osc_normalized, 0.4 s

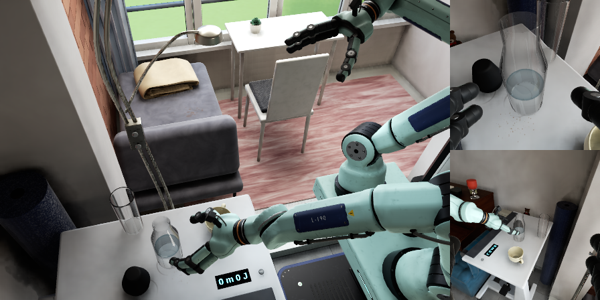R 261 -301 472, 85 36 -38, 39 -92 -1, 152, tips 0 -92 177, 15 90 178, -15 90 178. L 677 -36 138, 70 -37 -61, -47 -88 0, 112, tips 0 68 177, 15 -66 178, -15 -66 178. Camera 687 423 1000, -16 -65 -74, -97 24 0

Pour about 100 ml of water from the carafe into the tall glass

[0.000, 0.000, 0.000, 0.000, 0.000, 0.000, -1.00, 0.000, 0.000, 0.000, 0.000, 0.000, 0.000, 0.000, 0.000, 0.000, 0.227, -0.118, -0.205, 0.003, 0.003, 0.002, -0.31, 0.000, -0.027, 0.000, 0.000, 0.037, 0.000, 0.000, 0.037, -0.001]
